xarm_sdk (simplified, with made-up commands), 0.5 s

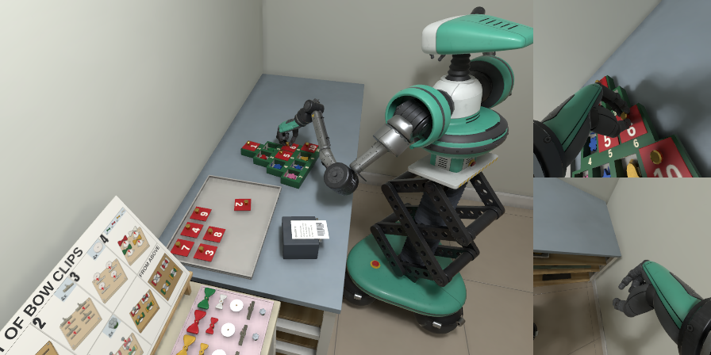R 364 -385 304, 0 0 -100, 100 -1 0, 10, tips 15 29 124, 15 65 126, 6 44 74, -10 40 66, -22 39 59. L 522 345 53, -1 2 -100, -86 -51 0, 9, tips 15 -33 125, 24 -56 125, 6 -58 125, -10 -41 60, -22 -40 54. Base. Camera -447 1177 928, 61 -46 -64, -60 -80 0
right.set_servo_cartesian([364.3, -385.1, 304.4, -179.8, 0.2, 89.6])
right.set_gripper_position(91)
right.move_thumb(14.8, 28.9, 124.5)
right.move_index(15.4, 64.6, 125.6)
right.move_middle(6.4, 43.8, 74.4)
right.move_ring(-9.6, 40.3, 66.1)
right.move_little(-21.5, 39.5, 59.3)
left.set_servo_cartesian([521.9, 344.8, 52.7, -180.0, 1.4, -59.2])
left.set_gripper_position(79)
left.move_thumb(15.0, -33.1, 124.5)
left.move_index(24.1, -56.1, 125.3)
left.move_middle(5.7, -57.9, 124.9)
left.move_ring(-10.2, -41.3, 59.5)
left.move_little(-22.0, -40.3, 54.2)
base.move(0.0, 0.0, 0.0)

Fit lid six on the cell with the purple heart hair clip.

right.set_servo_cartesian([363.8, -385.1, 304.5, -179.8, 0.1, 89.6])
right.set_gripper_position(95)
right.move_thumb(14.8, 28.7, 124.4)
right.move_index(15.3, 64.6, 125.6)
right.move_middle(6.3, 43.7, 74.4)
right.move_ring(-9.7, 40.3, 65.5)
right.move_little(-21.2, 39.7, 58.6)
left.set_servo_cartesian([521.9, 345.3, 54.4, -179.8, 1.4, -59.1])
left.set_gripper_position(105)
left.move_thumb(15.1, -31.1, 124.7)
left.move_index(24.2, -58.1, 125.6)
left.move_middle(5.7, -59.9, 125.0)
left.move_ring(-10.2, -41.3, 59.3)
left.move_little(-21.6, -40.4, 54.3)
